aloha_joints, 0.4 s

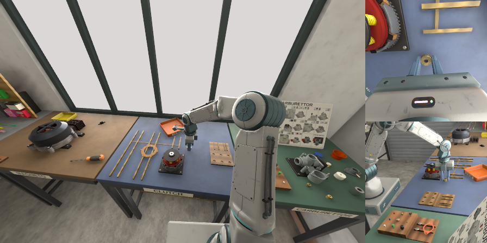R joints 14 33 38 105 -25 51 -51, 533 131 29, 0 0 -100, 100 -4 0, 27. Torso joints 392. Base. Camera 11 153 618, 80 3 -60, 4 -100 0
[0.242, 0.569, 0.672, 1.837, -0.442, 0.893, -0.895, 0.25, 0.392, 0.000, 0.000, 0.000]

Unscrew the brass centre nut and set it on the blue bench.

[0.221, 0.585, 0.646, 1.850, -0.453, 0.859, -0.842, 0.15, 0.392, 0.000, 0.000, 0.000]
